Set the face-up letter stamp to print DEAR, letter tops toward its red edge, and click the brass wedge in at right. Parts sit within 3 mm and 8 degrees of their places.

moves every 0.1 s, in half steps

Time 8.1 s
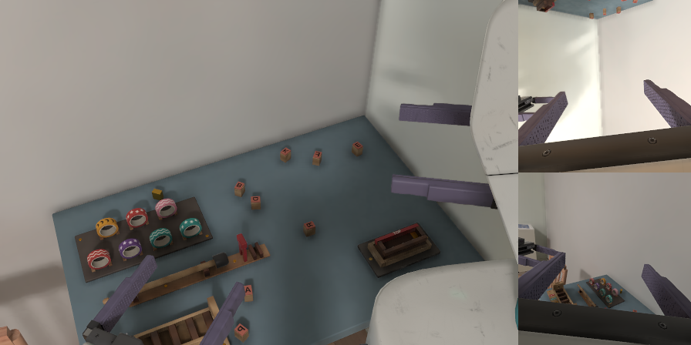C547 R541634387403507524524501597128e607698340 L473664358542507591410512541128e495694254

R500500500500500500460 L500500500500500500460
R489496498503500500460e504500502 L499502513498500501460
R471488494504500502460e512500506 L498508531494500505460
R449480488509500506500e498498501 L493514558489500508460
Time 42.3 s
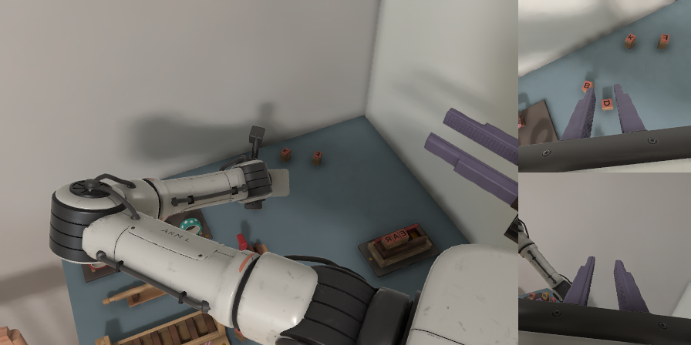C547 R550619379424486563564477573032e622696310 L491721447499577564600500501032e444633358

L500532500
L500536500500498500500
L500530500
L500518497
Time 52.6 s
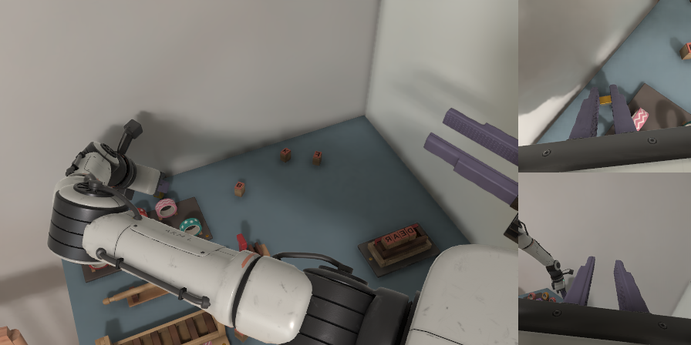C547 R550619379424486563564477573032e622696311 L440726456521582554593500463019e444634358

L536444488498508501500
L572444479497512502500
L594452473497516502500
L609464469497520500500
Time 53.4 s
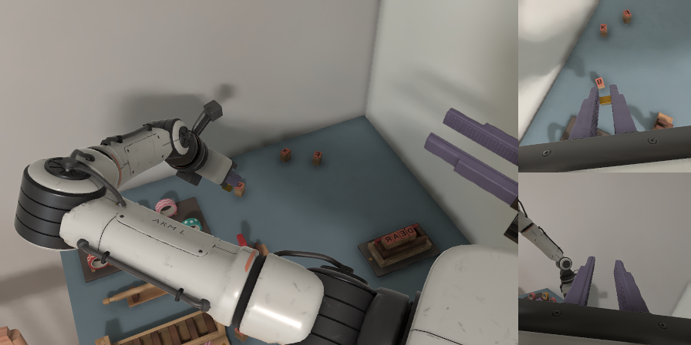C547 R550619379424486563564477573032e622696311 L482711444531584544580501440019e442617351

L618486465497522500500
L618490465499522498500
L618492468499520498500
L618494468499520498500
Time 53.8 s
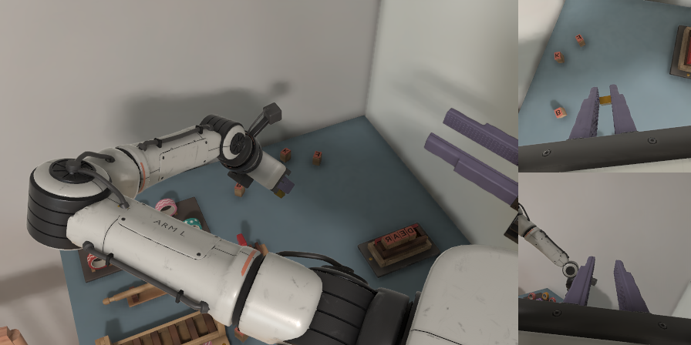C547 R550619379424486563564477573032e622696311 L509708436538585537570500428019e443620354

L619496467499522498500
L619496467500522497500
L618496468500520497500
L618496468502520496500
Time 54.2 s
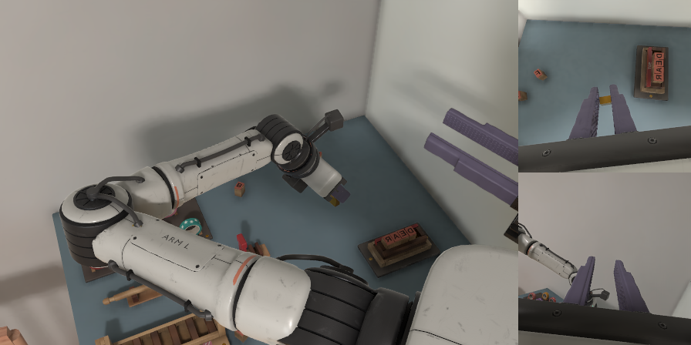C547 R550619379424486563564477573032e622696311 L535708429545584530557499418019e446638360

L618498465502520496500
L618500465502520496500
L615502467503520498500
L609504469503520498500
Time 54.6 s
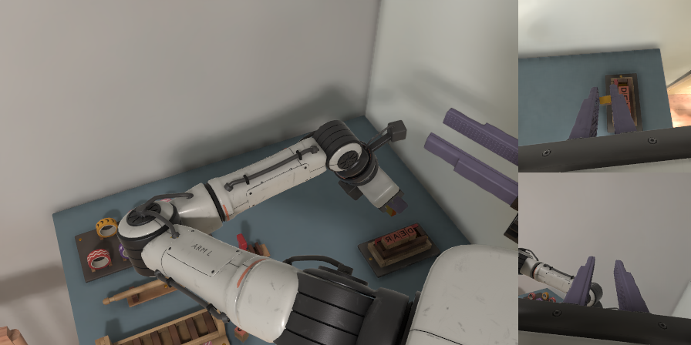C547 R550619379424486563564477573032e622696311 L561708422551583525544500410019e459658369

L588510475502516496500
L560516483500510497500
L530526490
L509534496
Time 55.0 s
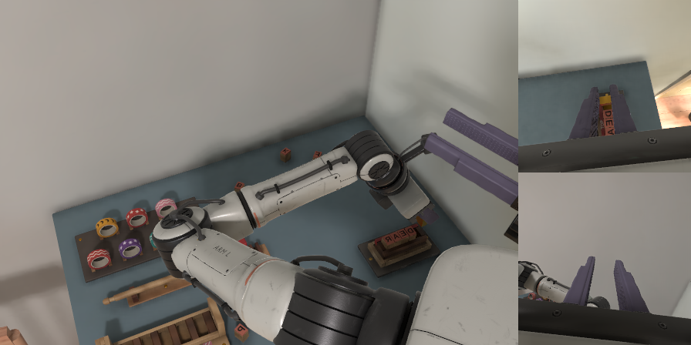C547 R550619379424486563564477573032e622696311 L573712418553582522538500408019e469667373

L500534500
L497530500
L499518498
hold
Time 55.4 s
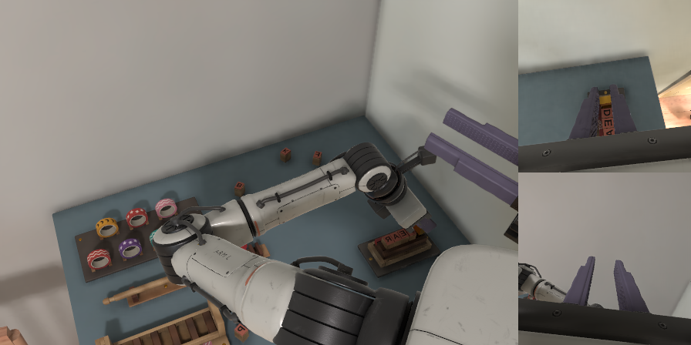C547 R550619379424486563564477573032e622696311 L572718418553582522538500408019e469669372

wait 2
L497500500
L494502499
L493504498
L494506499
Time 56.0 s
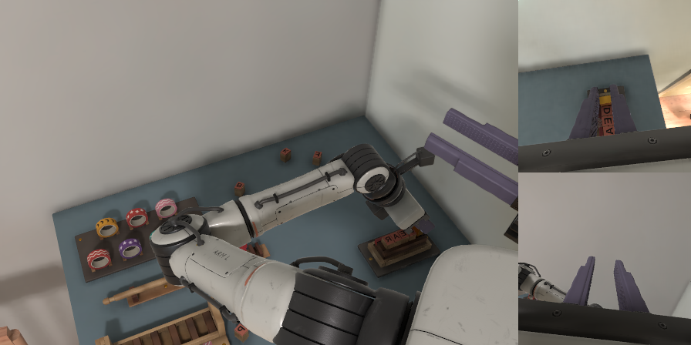C547 R550619379424486563564477573032e622696311 L572718418553582522538500408019e468668371

L497508500
L500510500
L500510500
L500510500
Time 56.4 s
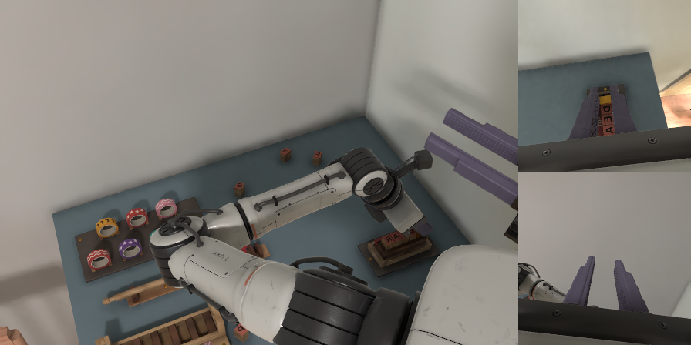C547 R550619379424486563564477573032e622696311 L571720418553582522538500408019e468669371

L500512500
L500510500
L499510498
L498514497
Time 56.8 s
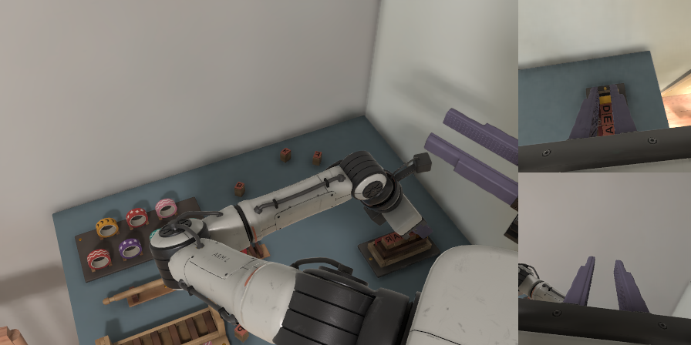C547 R550619379424486563564477573032e622696311 L571721418554581522538500408019e468669370

L498518497
L498522497
L496526495
L496530495
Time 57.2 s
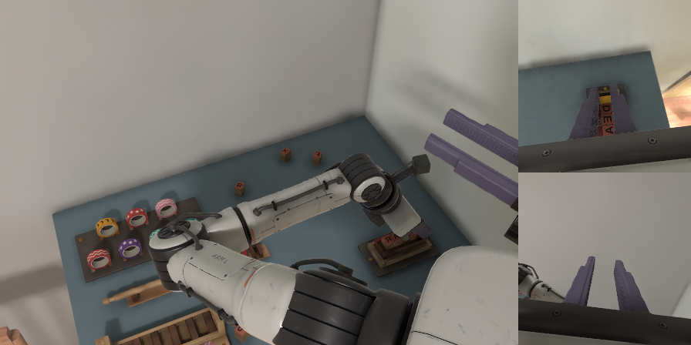C547 R550619379424486563564477573032e622696310 L571722418554581523538501408019e467670370

L495534494
L500502503500500500500
L498502501497500502500
hold
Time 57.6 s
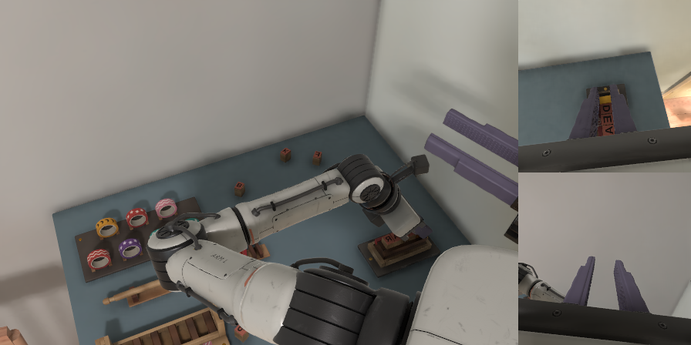C547 R550619379424486563564477573032e622696311 L571722418555581523538500408019e467669370

L500502500500500503500
hold
hold
L499502498498500501513
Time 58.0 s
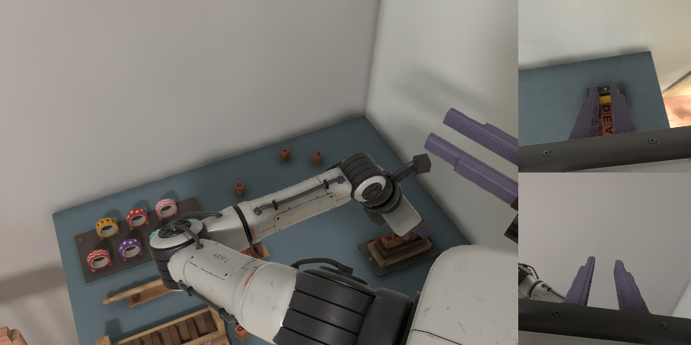C547 R550619379424486563564477573032e622696311 L571722418554581523538501408019e467670370

L498502497497502502500
hold
hold
L499502498
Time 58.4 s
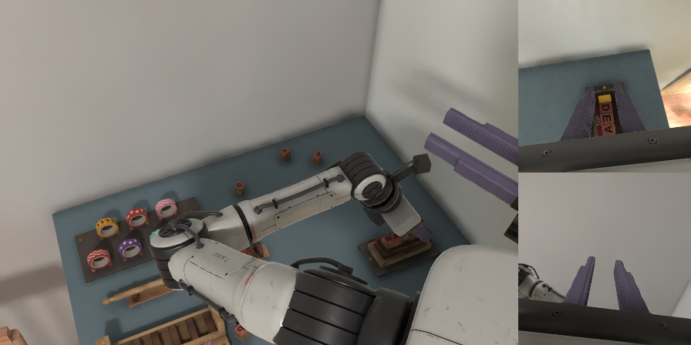C547 R550619379424486563564477573032e622696311 L571722418553582521538500407032e468669370

hold
L501498502
L501486502
L500472500
L499454498
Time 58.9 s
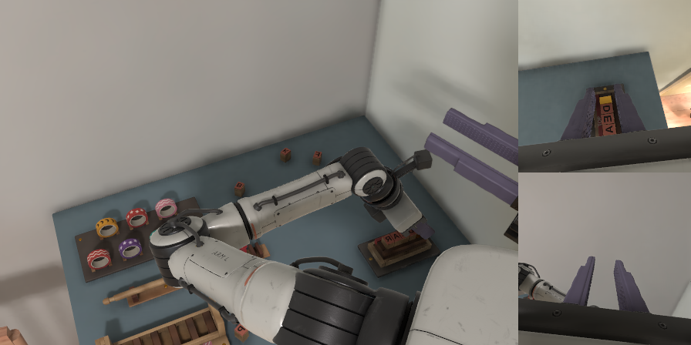C547 R550619379424486563564477573032e622696311 L571719418553582521538500407032e467668371

L497440500
L490426493
L478416484
L465428473
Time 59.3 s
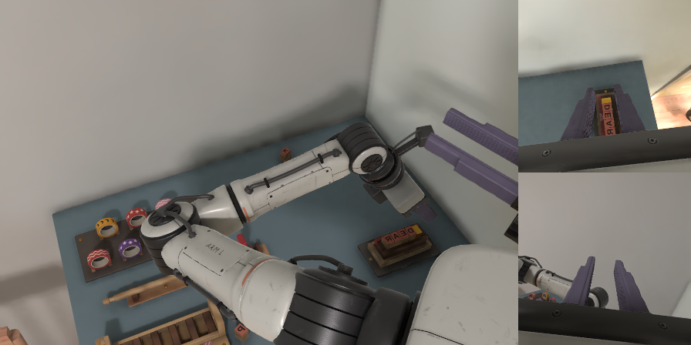C547 R550619379424486563564477573032e622696311 L568703416553582522538500407032e464662373

L457448465500500500500
L460478470
L472500479
L486506488
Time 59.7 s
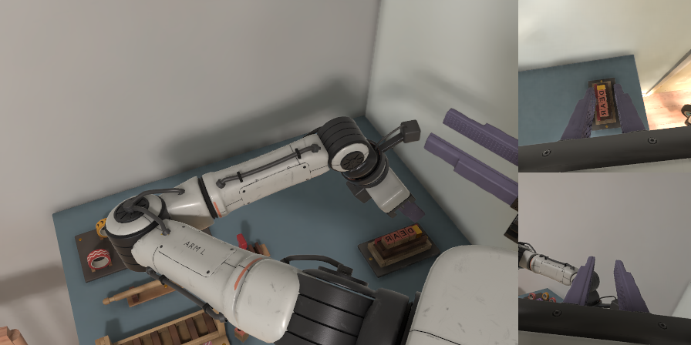C547 R550619379424486563564477573032e622696311 L560697410553582522538500407032e455653368

hold
hold
hold
hold
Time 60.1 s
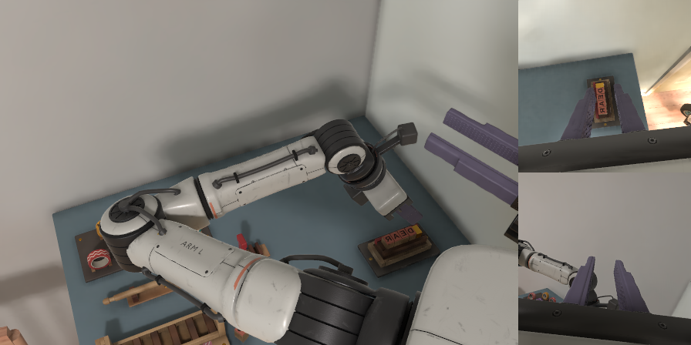C547 R550619379424486563564477573032e622696311 L560697409553582522538500407032e455652367

hold
hold
hold
hold
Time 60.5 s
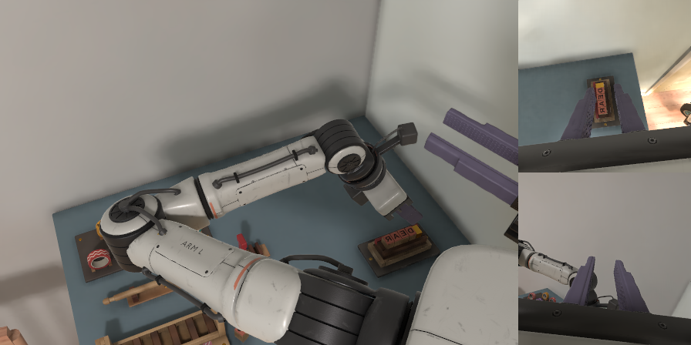C547 R550619379424486563564477573032e622696311 L560697409553582522538500407032e455652367

done
